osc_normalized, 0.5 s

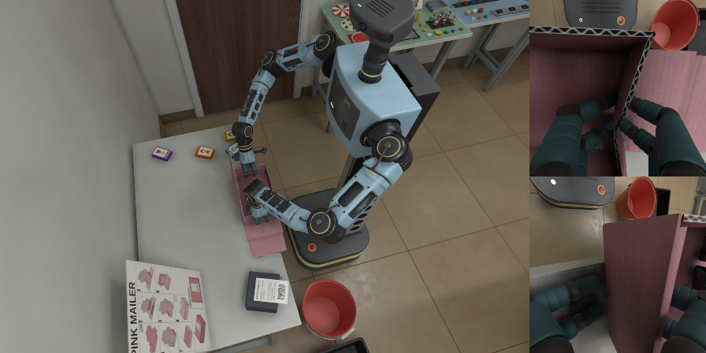R 421 -95 806, 2 50 -87, 2 87 50, 33, tips 19 -25 109, 19 25 109, -19 25 110, -19 -25 109. L 427 108 816, -6 0 -100, -1 100 0, 0, tips 17 7 127, 19 -5 127, -19 -6 127, -19 7 127. Base. Camera 542 646 2016, -13 -51 -85, -97 26 -1

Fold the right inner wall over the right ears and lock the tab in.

[0.000, -0.006, 0.298, 0.000, 0.000, 0.000, 0.37, 0.000, 0.033, -0.003, 0.000, 0.000, 0.000, 0.000, 0.000, 0.000, 0.000, 0.035, 0.000, 0.002, -0.002, -0.001, 0.000, 0.000, 0.000, 1.00, 0.000, 0.000, 0.000, 0.000, 0.000, 0.000, 0.000, 0.000, 0.000, 0.000, 0.000, 0.000, 0.000, 0.000, 0.000]
